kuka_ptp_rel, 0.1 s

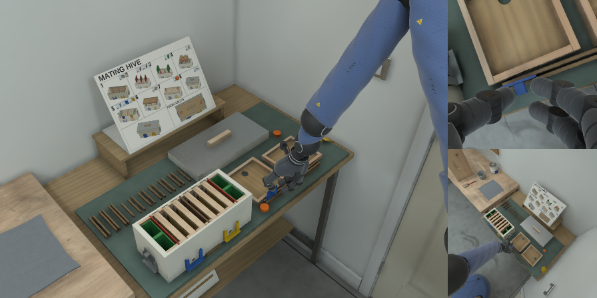R joints 8 141 -80 131 -12 -8 -73, 163 -833 103, 8 -32 -94, -98 17 -14, 16, tips 0 -20 176, 15 18 178, -15 18 178. Torso joints 624. Base. Camera 818 -18 1189, -36 -65 -66, -87 49 -1

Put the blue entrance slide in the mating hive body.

PTP_REL {A1 -0.24, A2 -0.57, A3 0.08, A4 1.19, A5 -0.22, A6 -4.25, A7 0.70}
GRIP(16.6)
